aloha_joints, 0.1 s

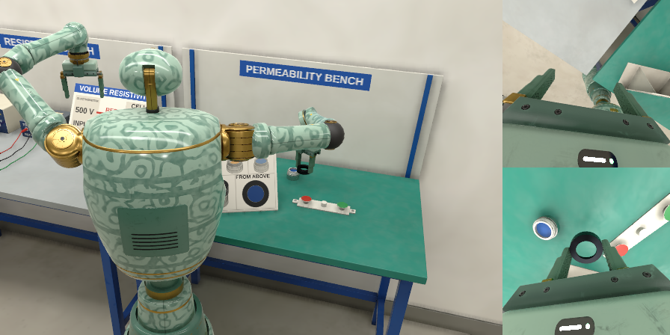R joints 79 80 -85 84 -120 94 -147, 417 -548 104, -1 0 -100, -83 -55 1, 57. L joints 137 44 -113 88 161 -122 82, 479 275 399, 0 0 -100, 0 -100 0, 110. Torso joints 367. Base. Camera -1149 -109 976, 87 -12 -48, -12 -99 3
[2.393, 0.762, -1.969, 1.531, 2.803, -2.131, 1.436, 1.00, 1.375, 1.390, -1.492, 1.472, -2.090, 1.639, -2.568, 0.52, 0.367, 0.000, 0.000, 0.000]

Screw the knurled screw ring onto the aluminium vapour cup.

[2.392, 0.762, -1.969, 1.529, 2.804, -2.131, 1.434, 1.00, 1.411, 1.210, -1.480, 1.231, -2.124, 1.692, -2.591, 0.42, 0.367, 0.000, 0.000, 0.000]
